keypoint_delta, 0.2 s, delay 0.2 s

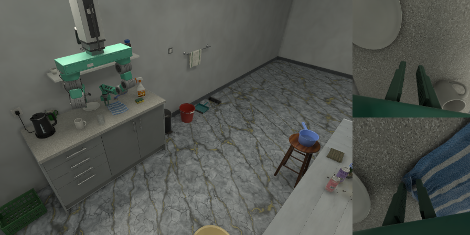R -840 1396 2200, 0 100 0, 98 0 21, 22. L -1015 1293 2017, 0 100 0, 53 0 -85, 24. Base. Camera 1411, 0 58 81, 100 1 0

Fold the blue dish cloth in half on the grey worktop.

R476487495501500501501500498 L500500500
